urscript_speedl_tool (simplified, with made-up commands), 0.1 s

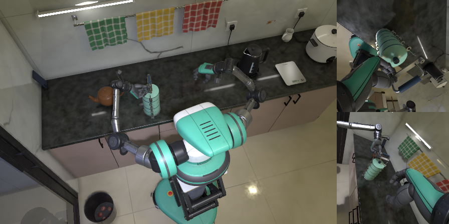R 177 1238 976, -15 98 8, -88 -17 44, 36, tips 15 21 124, 24 72 125, 6 72 125, -10 40 66, -21 39 59. L -129 1359 1006, 97 7 23, 8 -100 -2, 0, tips 15 -42 124, 22 -56 125, 4 -55 125, -10 -43 56, -22 -42 50. Base. Camera 2518, -1 85 52, 100 1 0

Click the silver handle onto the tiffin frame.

right: speedl(in_tool([0.000, 0.000, 0.000, 0.00, 0.00, 0.00]), a=5)
right: rq_move(158)
right: set_thumb([0.000, 0.000, 0.000])
right: set_index([0.000, 0.000, 0.000])
right: set_middle([0.000, 0.000, 0.000])
right: set_ring([0.000, 0.000, 0.000])
right: set_little([0.000, 0.000, 0.000])
left: speedl(in_tool([-0.001, -0.007, 0.004, -0.04, -0.04, 0.03]), a=5)
left: rq_move(255)
left: set_thumb([0.000, 0.000, 0.000])
left: set_index([0.000, 0.000, 0.000])
left: set_middle([0.000, 0.000, 0.000])
left: set_ring([0.000, 0.000, 0.000])
left: set_little([0.000, 0.000, 0.000])
set_base([0.000, 0.000, 0.00])
